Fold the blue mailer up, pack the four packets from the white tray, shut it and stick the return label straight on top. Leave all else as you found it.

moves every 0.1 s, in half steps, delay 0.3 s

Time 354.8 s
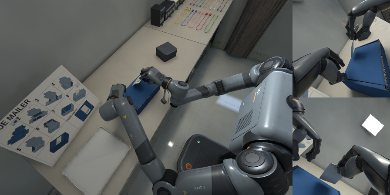C557 R487649379436561547450421536000t516539623i524550625m506553623r487548620e604678381 L460661360499591541503541409020t517472623i525434625m506435625r486434621e512653252

hold
hold
R500518500490504508500
R502536499479508515500e512508493
R507542496484506512500e516508500
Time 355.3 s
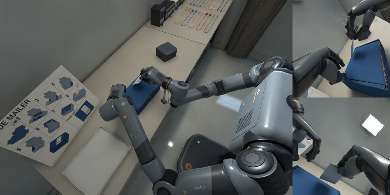C557 R488649379436561547450421536000t516539623i524550625m506553623r487548620e604678381 L460661360499591541503541409020t517472623i525434625m506435625r486434621e512653252

R510540494492504506500e519508499
R513540491
R516536488
R515532489
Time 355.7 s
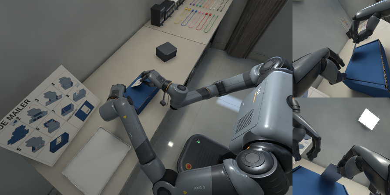C557 R488655378433561543458422546000t516539623i524550625m506553623r487548620e607680380 L460661360499591541503541409020t517472623i525434625m506435625r486434621e512653252

R515530489t504513495i499492497r500499500
R515530491
R512526493
R507514496
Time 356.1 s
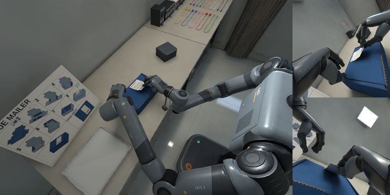C557 R491663376433561543459422547000t516539623i524550625m506553623r487548620e611682379 L460661360499591541503541409020t517472623i525434625m506435625r486434621e512653252

Rr500498499
R501502498
hold
L503500505
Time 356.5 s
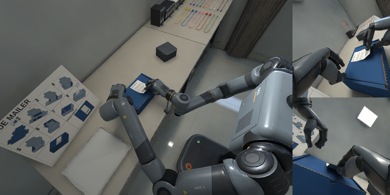C557 R493668375433561543459422547000t517539623i524550625m506553623r487548621e615683379 L460661360499591541503541409020t517472623i525434625m506435625r486434621e512653252

L516502535
L528506565
L535508581
L535508581
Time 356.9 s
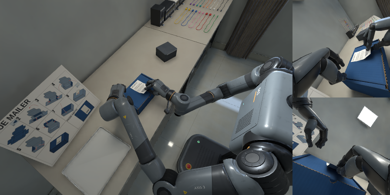C557 R493668375433561543459422547000t517539623i524550625m506553623r487548621e615683378 L460661361499591541503541409020t517472623i525434625m506435625r486434621e512653253

L534510577
L533512573
L529518561
L525522548
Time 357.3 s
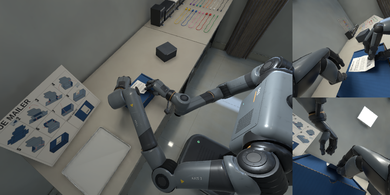C557 R493668374433561543459422547000t517539623i524550625m506553623r487548621e615683378 L468663379499591540503540409020t517472623i525434625m506435625r486434621e512653266

L516524527
L506520508
Rt502514495i499493497m500497498r500496498 L502520501
L500520500
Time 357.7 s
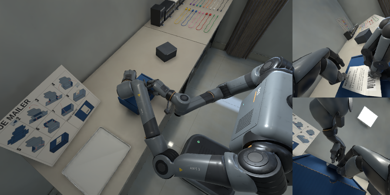C557 R494668374433561543459422547000t517539623i524550625m506553623r487548621e615683378 L474667391499591540503540409020t517472623i525434625m506435625r486434621e514654273

L499520502
Lt499503501
Lt499505502
L499518502t499506502
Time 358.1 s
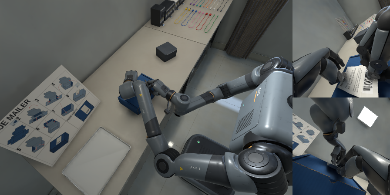C557 R494668374433561543459422547000t517538623i524549624m506553623r487547620e615683378 L474669391498591541503541409018t517469623i525434625m506435625r486434621e514655273

Rt502511496i500496498m500498499r500498499 Lt499507502
Rt501504499i500499500m500499500r500499500 L498516501t499508502
Rt500499500i500501500m500501500r500501500 Lt499509502
Rt500499500i500502501m500502500r500502500 Lt499510502
